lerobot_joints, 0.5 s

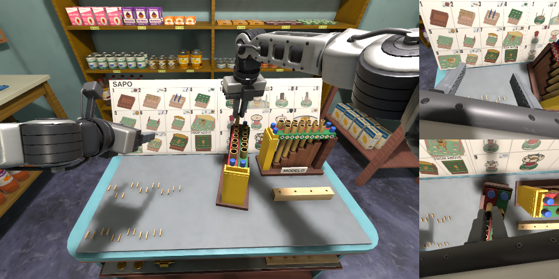R joints 102 5 -114 39 -67 78 19, 629 -93 254, 14 3 -99, 20 -98 0, 11. L joints 103 62 -112 132 -152 58 -105, 498 192 279, 84 -14 -53, -24 -96 -13, 80. Torso joints 478. Base. Head 0 39. Camera 126 0 552, 78 0 -63, 0 -100 0
{"right_j1.pos": 102.1, "right_j2.pos": 5.1, "right_j3.pos": -114.1, "right_j4.pos": 39.5, "right_j5.pos": -67.3, "right_j6.pos": 77.6, "right_j7.pos": 19.3, "right_grip.pos": 10, "left_j1.pos": 103.3, "left_j2.pos": 62.0, "left_j3.pos": -112.5, "left_j4.pos": 131.9, "left_j5.pos": -152.4, "left_j6.pos": 57.8, "left_j7.pos": -104.7, "left_grip.pos": 73, "t1.pos": 477.7, "forward.pos": 0.0, "left.pos": 0.0, "turn_left.pos": 0.0, "pan.pos": 0.0, "tilt.pos": 38.9}

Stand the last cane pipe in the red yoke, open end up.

{"right_j1.pos": 101.5, "right_j2.pos": 5.2, "right_j3.pos": -114.2, "right_j4.pos": 39.7, "right_j5.pos": -67.6, "right_j6.pos": 77.0, "right_j7.pos": 19.5, "right_grip.pos": 8, "left_j1.pos": 103.3, "left_j2.pos": 62.0, "left_j3.pos": -112.4, "left_j4.pos": 131.9, "left_j5.pos": -152.4, "left_j6.pos": 57.9, "left_j7.pos": -104.6, "left_grip.pos": 73, "t1.pos": 477.7, "forward.pos": 0.0, "left.pos": 0.0, "turn_left.pos": 0.0, "pan.pos": 0.0, "tilt.pos": 38.9}
